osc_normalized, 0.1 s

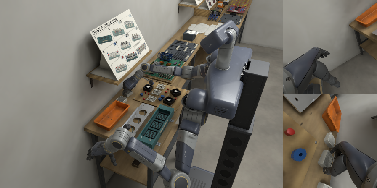R 677 -212 15, 46 -11 -88, 24 97 0, 34, tips 15 12 124, 14 78 125, 6 44 68, -10 40 61, -21 39 55. L 416 467 153, 0 0 -100, -100 0 0, 96, tips 15 12 123, 21 -106 124, 4 -106 125, -13 -107 122, -28 -104 102. Base. Camera -69 1030 1064, 36 -72 -59, -90 -45 -1

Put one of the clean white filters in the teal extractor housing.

[-0.013, 0.012, 0.043, 0.000, 0.000, 0.000, 0.60, 0.000, 0.000, 0.000, 0.000, 0.000, 0.000, 0.000, 0.000, 0.000, 0.000, 0.000, 0.000, 0.000, 0.000, 0.000, 0.000, 0.000, 0.000, 0.000, 0.000, 0.000, -1.00, 0.000, 0.000, 0.000, 0.000, 0.000, 0.000, 0.000, 0.000, 0.000, 0.000, 0.000, 0.000, 0.000, 0.000, 0.000, 0.000, 0.000, 0.000]
